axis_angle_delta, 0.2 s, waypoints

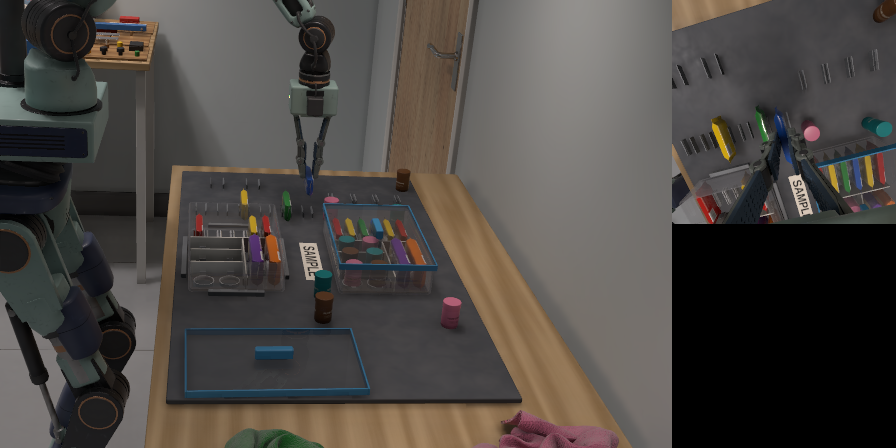R 518 73 117, 1 -1 -100, 100 0 1, 13. Base. Camera 298 -1783 822, 14 90 -41, 99 -12 8

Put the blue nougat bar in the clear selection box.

position: -3.1 -3.0 2.0; rotation: 0.12 -0.90 0.42 1.1; gripper: 1.1
base: 0.0 0.0 0.0
